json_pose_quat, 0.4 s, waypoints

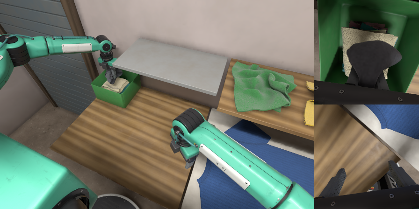R 407 -294 200, 2 1 -100, -65 -76 -2, 89. L 740 253 155, 0 -1 -100, -1 -100 1, 22. Base. Camera 119 -328 808, 60 27 -75, 41 -91 -1
{"right": {"position": [0.407, -0.294, 0.200], "rotation": [0.006, -0.938, 0.348, -0.006], "gripper": 0.089}, "left": {"position": [0.740, 0.253, 0.155], "rotation": [0.005, 1.000, -0.003, 0.001], "gripper": 0.022}, "base": [0.000, 0.000, 0.000]}

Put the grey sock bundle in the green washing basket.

{"right": {"position": [0.407, -0.294, 0.199]}, "left": {"position": [0.740, 0.253, 0.131], "rotation": [0.001, 1.000, -0.001, 0.001], "gripper": 0.019}, "base": [-0.001, 0.000, 0.000]}
